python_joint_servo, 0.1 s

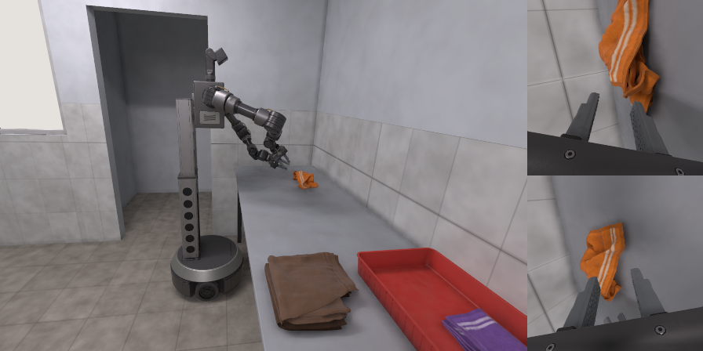R joints 72 30 -106 109 -39 -55 41, 553 -131 199, 62 16 -77, -74 -20 -64, 40. L joints 40 20 -97 74 41 -36 -50, 625 94 117, 91 -22 -36, -26 39 -88, 40. Torso joints 934. Base. Camera 92 -1753 638, 18 94 -30, 98 -17 4
right.servo_j([1.251, 0.526, -1.856, 1.899, -0.676, -0.967, 0.711])
right.gripper.move(0.040)
left.servo_j([0.690, 0.350, -1.699, 1.298, 0.712, -0.628, -0.876])
left.gripper.move(0.040)
torso.move(0.934)
base.move(0.000, 0.000, 0.000)

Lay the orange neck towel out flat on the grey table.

left.servo_j([0.652, 0.255, -1.725, 1.073, 0.781, -0.494, -0.866])
base.move(0.000, 0.000, -0.001)
